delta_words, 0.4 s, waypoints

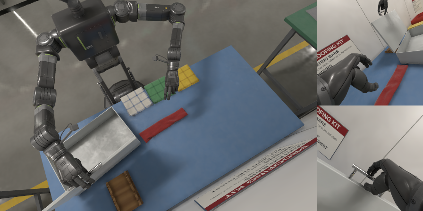R -320 736 2, 35 84 -41, 56 -54 -64, 28, tips 15 27 124, 24 70 126, 6 70 125, -10 40 66, -21 39 59. L -10 922 449, -13 88 -46, 4 47 88, 60, tips 15 -9 124, 24 -84 125, 6 -84 125, -10 -40 66, -22 -39 59. Base. Camera 2019, -6 92 38, 100 6 0

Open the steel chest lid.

R left 2 down 3 tipaway 0 open 22t500479501i500504500m500504500r500500500l500500500 L right 0 open 1t500500500i500500500m500500500r500500500l501500500 B500500500
